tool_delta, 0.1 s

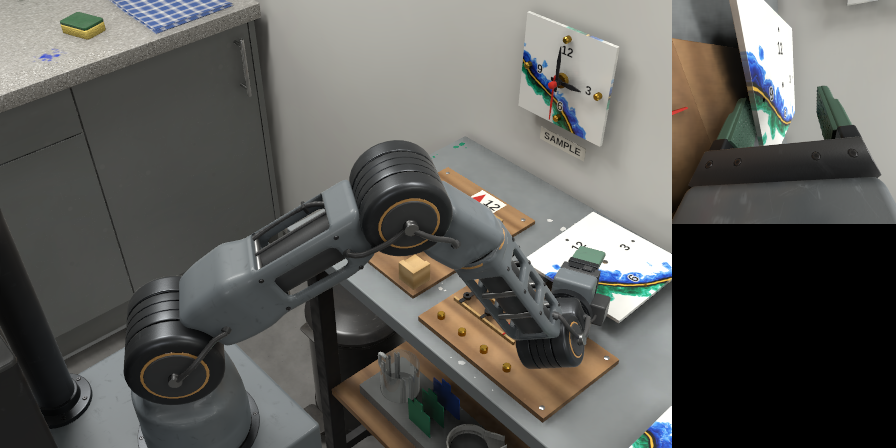R 323 836 869, 48 22 85, 9 -97 20, 71. Camera 1747, -4 63 78, 100 6 0

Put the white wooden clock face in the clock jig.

R500500500500500500460
